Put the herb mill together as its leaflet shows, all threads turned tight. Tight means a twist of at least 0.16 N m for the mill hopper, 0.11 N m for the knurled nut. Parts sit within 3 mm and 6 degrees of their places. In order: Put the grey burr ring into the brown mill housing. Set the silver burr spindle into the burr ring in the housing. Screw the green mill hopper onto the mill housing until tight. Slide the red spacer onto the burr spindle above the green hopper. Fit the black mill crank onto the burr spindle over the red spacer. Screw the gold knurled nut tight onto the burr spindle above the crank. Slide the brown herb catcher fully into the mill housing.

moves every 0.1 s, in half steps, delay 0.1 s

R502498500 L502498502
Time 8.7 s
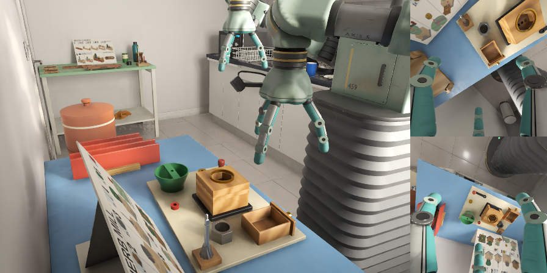C522 R525535483500600500536500407142t500418647i571541647m429541647e537493551 L538559385500600500464500593142t500582647i571459647m429459647e602509357

B503496500
B510487500
R500498504 B519473501
B528462501
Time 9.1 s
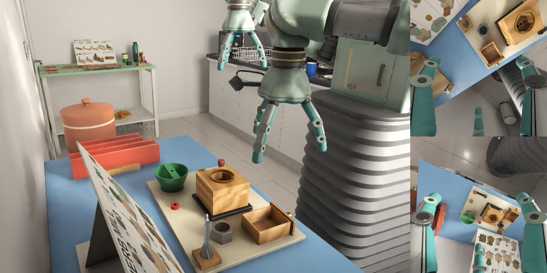C522 R524534484500600501536501407142t500418647i571541647m429541647e535493552 L536559386499600500464499593142t500582647i571459647m429459647e600509358

B533454501
B534453501
B532456502
L515494493 B526465501
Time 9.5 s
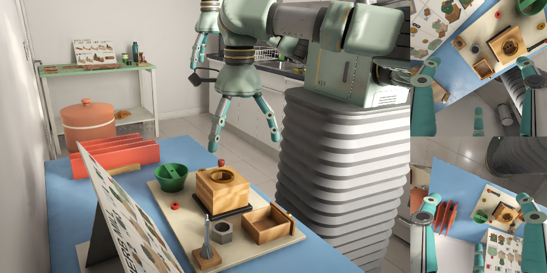C522 R502536498501600500536499407142t500418647i571541647m429541647e517493563 L515560400501600500464501593142t500582647i571459647m429459647e582509370

B517477501
hold
hold
hold
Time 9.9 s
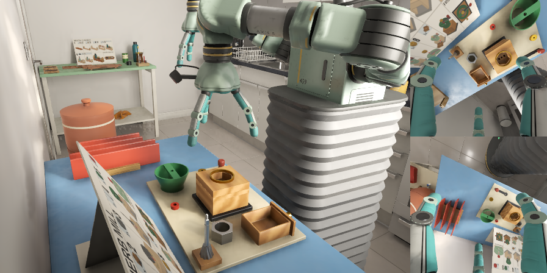C522 R494535503501600500536500407142t500418647i571541647m429541647e506492569 L508559405500600500464500593142t500582647i571459647m429459647e574509376

hold
hold
hold
hold
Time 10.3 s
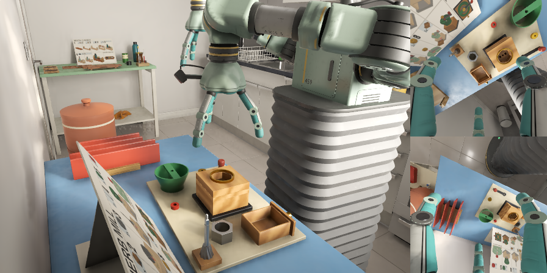C522 R496535501500600500536500407142t500418647i571541647m429541647e507492569 L509559403500600500464500593142t500582647i571459647m429459647e573509376

hold
hold
hold
hold
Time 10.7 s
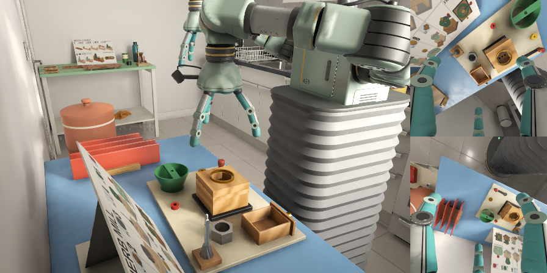C522 R495535502500600500536500407142t500418647i571541647m429541647e506492570 L509559404500600500464500593142t500582647i571459647m429459647e573509376

hold
hold
R502498504 L502500502t500499500i499501500m501501500
R508498517 L504512498500506500500t500491500i492505500m508505500
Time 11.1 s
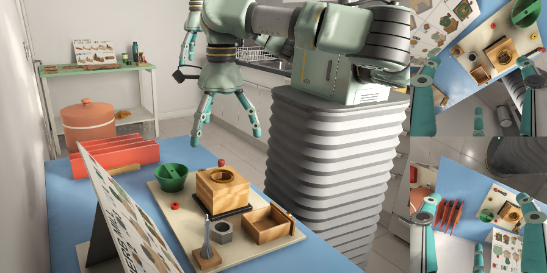C522 R495535502500600500536500407142t500418647i571541647m429541647e506492569 L509559404500600500464500593142t500582647i571459647m429459647e573509376

R517496536 L507530495500514500500t500488500i490506500m510506500
R528496565 L507560489500530500500t500489500i490505500m510505500
R536498590 L507586487500546500500t500492500i490505500m509505500
R544498612 L508610483500568500500t500494500i490505500m510505500
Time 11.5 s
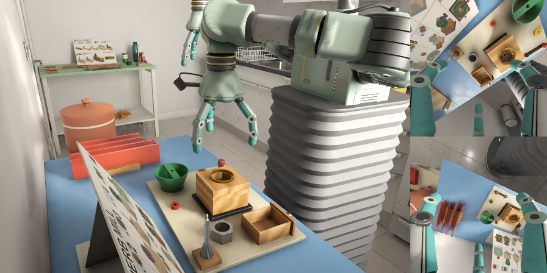C522 R498535508500600500536500407142t500418647i571541647m429541647e507493574 L509565403500600500472500596123t500570647i560465647m440465647e574511375

R549500627 L510626479500584500500t500495500i490506500m510506500
R552498635 L510636477500594502500t500495500i491506500m509506500
R554498635 L510638477500594502500t500493500i490506500m510506500
R553498627 L510630477500584502500t500492500i490506500m510506500
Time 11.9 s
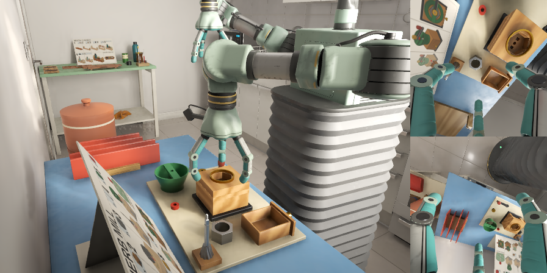C522 R505535527500600500536500407142t500418647i571541647m429541647e514496591 L510585399500600500516500599101t500563647i549472647m451472647e575520372

R548498615 L508616479500572500500t500492500i490506500m510506500
R538498592 L508592483500552500500t500492500i491505500m509505500
R528498569 L505568488500536500500t500491500i496502500m504502500
R518498540 L505540492t500491500i497502500m503502500
